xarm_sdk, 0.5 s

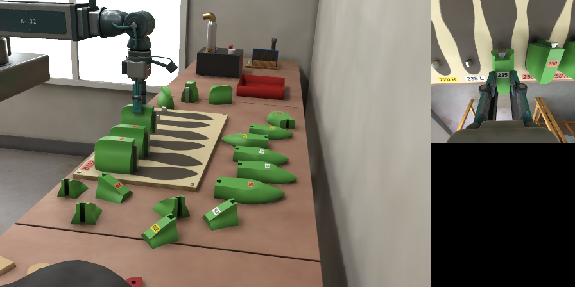R 528 -18 120, 0 0 -100, 0 -100 0, 27. Camera 907 -1310 493, -11 94 -33, 99 14 5
arm.set_servo_cartesian([527.6, -18.1, 120.1, -180.0, 0.1, -0.2])
arm.set_gripper_position(241)

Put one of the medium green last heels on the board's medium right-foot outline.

arm.set_servo_cartesian([528.4, -17.0, 111.5, -180.0, 0.1, -0.2])
arm.set_gripper_position(0)
